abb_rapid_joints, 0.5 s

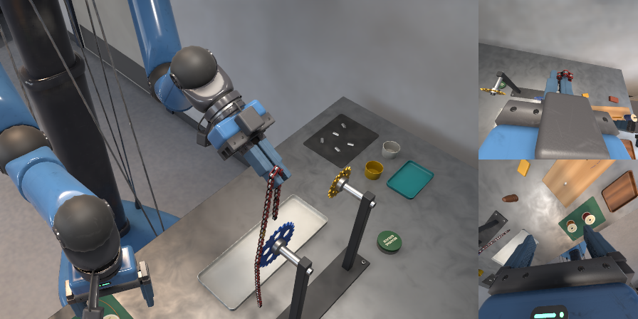R joints 0 47 69 0 -115 -157, 679 -215 295, 2 0 -100, -38 -92 -1, 94. L joints -19 37 100 -22 -80 17, 736 78 457, 86 10 -50, 11 -99 0, 8. Torso joints 817. Camera 1093 -289 1032, -54 43 -73, 63 78 0
T_ROB_R: MoveAbsJ [-0.1,47.4,68.6,0.0,-114.9,-157.5], vmax, fine, tool0;
T_ROB_R: g_MoveTo 94.0;
T_ROB_L: MoveAbsJ [-19.0,36.7,100.2,-22.2,-80.3,17.4], vmax, fine, tool0;
T_ROB_L: g_MoveTo 8.4;
Set_torso [816.5];

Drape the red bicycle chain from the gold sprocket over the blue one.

T_ROB_R: MoveAbsJ [-0.1,47.4,68.8,0.0,-115.0,-157.5], vmax, fine, tool0;
T_ROB_L: MoveAbsJ [-13.4,33.0,105.2,-17.5,-80.2,13.5], vmax, fine, tool0;
T_ROB_L: g_MoveTo 7.9;
